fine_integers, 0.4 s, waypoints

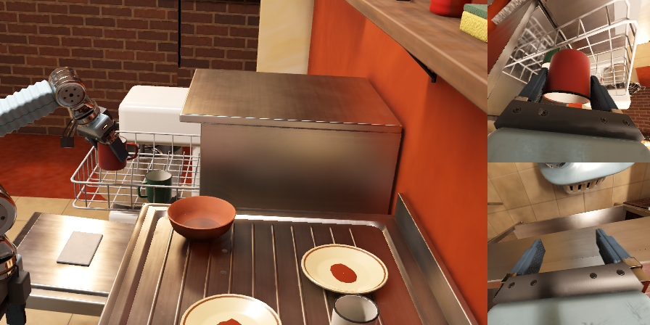R 313 -138 942, 0 0 -100, 0 100 0, 94. L 329 522 979, 32 42 -85, -80 60 0, 73. Camera 646 -794 1529, 1 92 -39, 100 1 5
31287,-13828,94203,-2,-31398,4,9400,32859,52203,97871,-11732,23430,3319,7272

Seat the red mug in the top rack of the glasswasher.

31299,-13870,94157,-1,-31406,1,9400,31511,59220,92202,-14949,21557,4538,6303
